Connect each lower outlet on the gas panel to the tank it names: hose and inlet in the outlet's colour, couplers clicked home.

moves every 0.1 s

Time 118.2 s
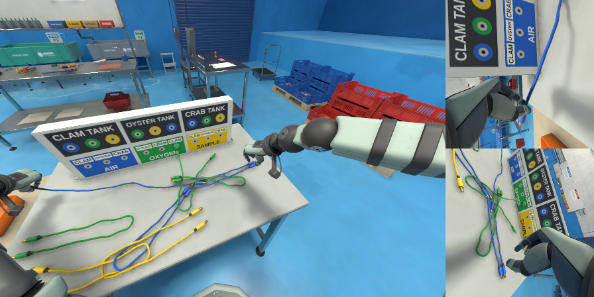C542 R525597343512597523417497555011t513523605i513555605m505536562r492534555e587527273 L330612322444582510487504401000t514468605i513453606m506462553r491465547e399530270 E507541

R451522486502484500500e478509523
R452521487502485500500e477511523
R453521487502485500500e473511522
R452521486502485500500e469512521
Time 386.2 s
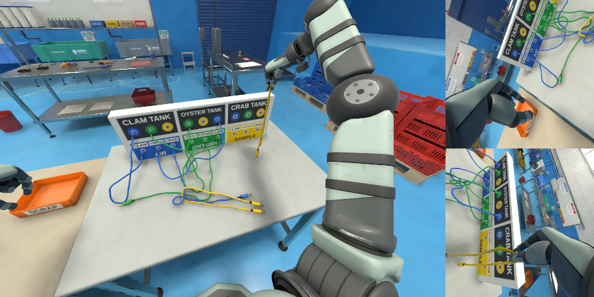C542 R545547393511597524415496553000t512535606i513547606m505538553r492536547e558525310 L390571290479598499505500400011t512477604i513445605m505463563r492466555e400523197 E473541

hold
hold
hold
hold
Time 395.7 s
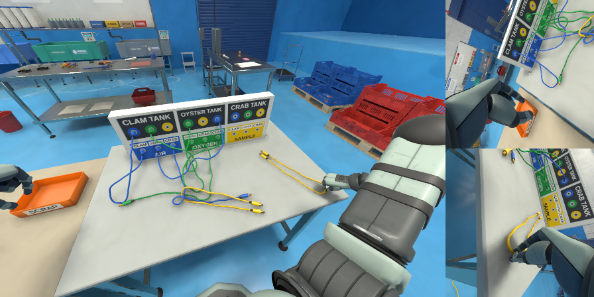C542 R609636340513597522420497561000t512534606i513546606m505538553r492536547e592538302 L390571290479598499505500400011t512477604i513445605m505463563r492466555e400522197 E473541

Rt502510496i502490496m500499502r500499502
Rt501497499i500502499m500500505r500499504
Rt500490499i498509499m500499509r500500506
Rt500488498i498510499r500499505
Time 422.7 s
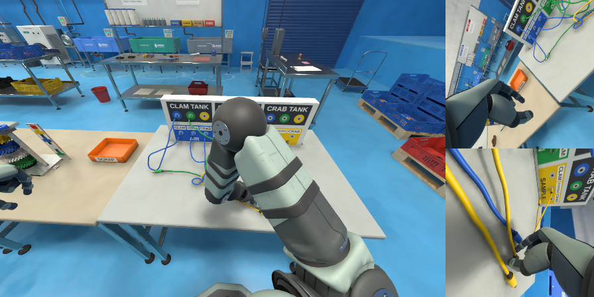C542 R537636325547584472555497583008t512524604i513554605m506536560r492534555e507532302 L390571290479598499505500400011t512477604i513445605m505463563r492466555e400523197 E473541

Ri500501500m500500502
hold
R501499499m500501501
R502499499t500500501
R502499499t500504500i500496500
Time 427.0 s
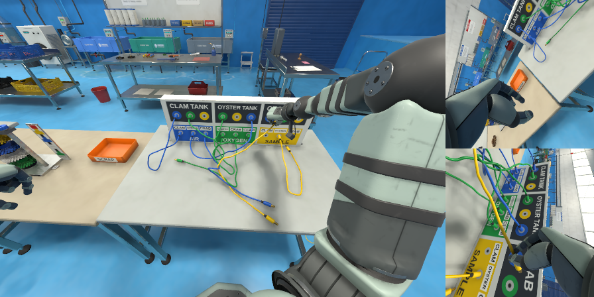C542 R557587393529580552417493556000t514532604i514547605m506538553r491536547e559513296 L390571290479598499505500400011t512477604i513445605m505463563r492466555e400523197 E473541

R509534518502477501500
R505539511502478500500
R503541505501479500500
R502540501501481501500
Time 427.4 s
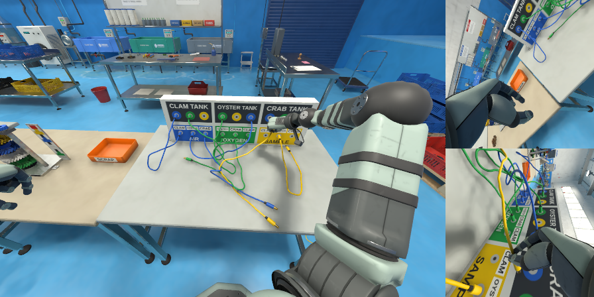C542 R558603399510579560404493526000t514532604i514547605m506538553r491536547e571529309 L390571290479598499505500400011t512477604i513445605m505463563r492466555e400522197 E473541

R501537499501483501500e523540518
R501533498501486501500e519536513
R501525498501490500500
R501519498501494500500
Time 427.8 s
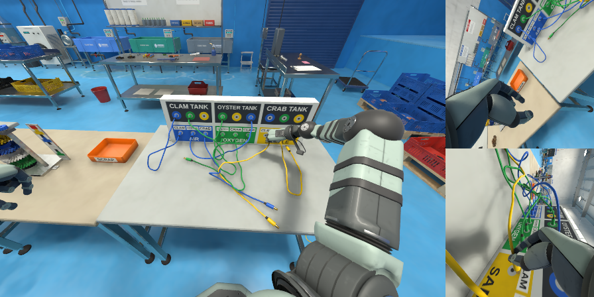C542 R559618399497578562401492506000t514532604i514547606m506538553r491536547e578544315 L390571290479598499505500400011t512477604i513445605m505463563r492466555e400523197 E473541

R499511498500497500500
R499505499
R499501499500499500500
hold
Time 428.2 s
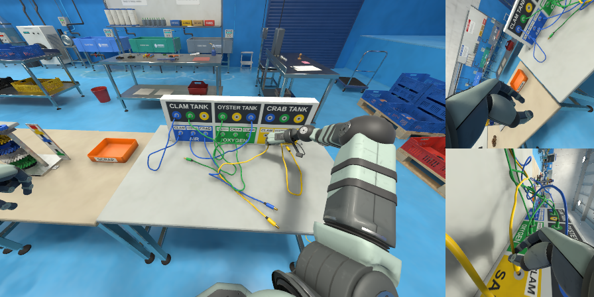C542 R559621399495578562400492503000t514532604i514547606m506538553r491536547e579547316 L390571290479598499505500400011t512477604i513445605m505463563r492466555e400523197 E473541

hold
hold
hold
R499498498
R498498498
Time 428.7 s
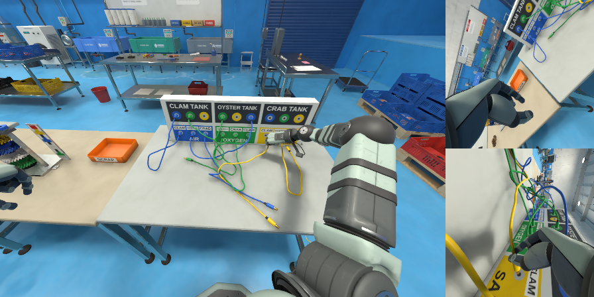C542 R558621399495578562400491503000t514532604i514547606m506538553r491536547e579547316 L390571290479598499505500400011t512477604i513445605m505463563r492466555e400522197 E473541

hold
hold
R500498499
hold
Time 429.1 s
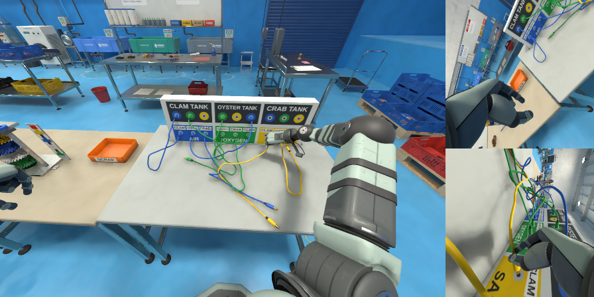C542 R558621399495578562400491503000t514532604i514547606m506538553r491536547e579547316 L390571290479598499505500400011t512477604i513445605m505463563r492466555e400522197 E473541

hold
R499499502
R498499505
R497500507
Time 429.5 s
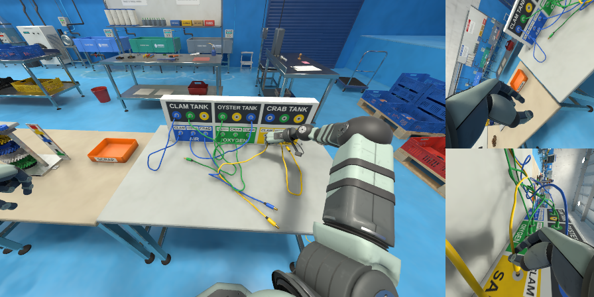C542 R558621401495578562400492503000t514532604i514547606m506538553r491536547e579548317 L390571290479598499505500400011t512477604i513445605m505463563r492466555e400522197 E473541

R498500507
R499499506
R500498505
R501498504500501500500
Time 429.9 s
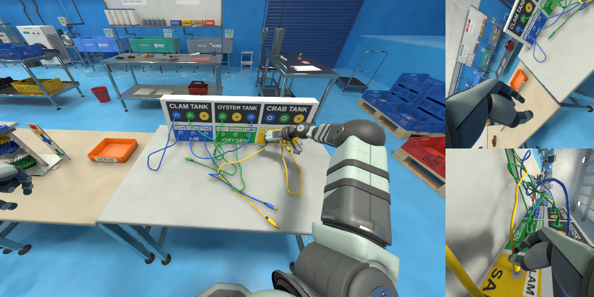C542 R557621404495579562400492503000t514532604i514547606m506538553r491536547e578551318 L390571290479598499505500400011t512477604i513445605m505463563r492466555e400522197 E473541

R502497503500502500500
R502496503501503500500
R502496503
hold
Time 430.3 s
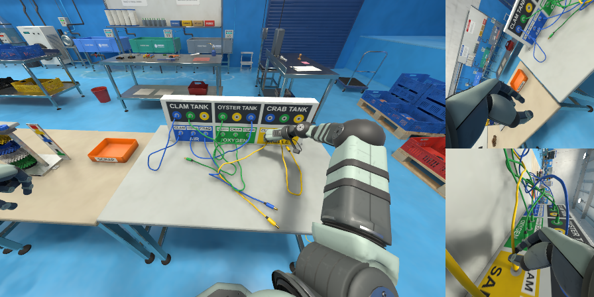C542 R558620405497578562401491506000t514532604i515547606m506538553r491536547e578551319 L390571290479598499505500400011t512477604i513445605m505463563r492466555e400523197 E473541

hold
R502499502503501500500
R503498503505501500500
R503498504506501499500
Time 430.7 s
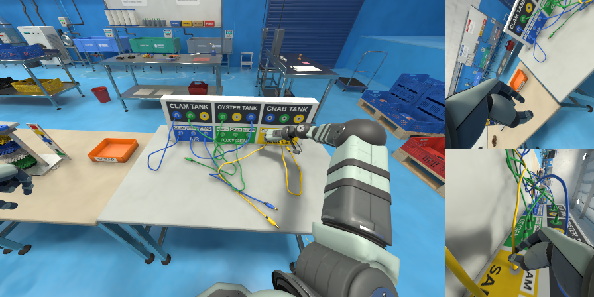C542 R558619406497576565401491506000t514532604i515547606m506538553r491536547e578550319 L390571290479598499505500400011t512477604i513445605m505463563r492466555e400523197 E473541

R503499504506501499500
R502499503506501500500
R502498504505501500500
R502498506
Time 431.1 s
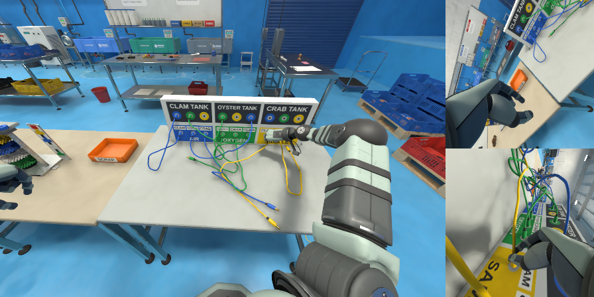C541 R559619406498572570401491506000t514532604i515547606m506538553r491536547e578550319 L390571290479598499505500400011t512477604i513445605m505463563r492466555e400523198 E473541

R502499507
hold
hold
R502499508t502526487i504474486
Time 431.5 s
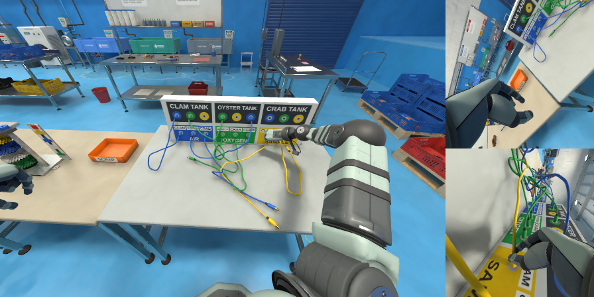C541 R559619407498572569401491506000t515532604i515547606m506538553r491536547e578551319 L390571290479598499505500400011t512477604i513445605m505463563r492466555e400523198 E473541

R502499509t502529485i505472484
R502499511502501500500i505471483
R502499512
R502499514t502529484r500501499
